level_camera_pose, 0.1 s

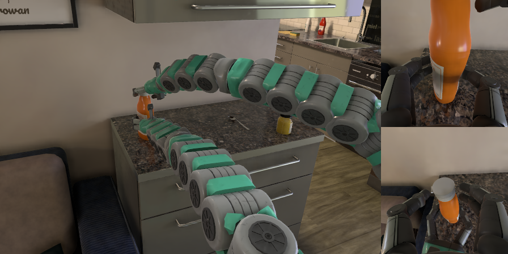R -161 403 1105, -52 50 69, 84 13 53, 57, tips 0 -37 145, 12 36 146, -12 36 146. L -164 512 1108, -35 21 91, 93 0 36, 47, tips 0 33 145, 12 -32 147, -12 -31 147. Camera 589, 1 44 90, 100 -2 0
R460601526448550569584513553057t500500500i500500500m500500500 L459628527465521591593500536047t500500500i500500500m500500500

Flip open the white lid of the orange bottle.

L459628527465521591593500536030t500482496i500512498m500511498
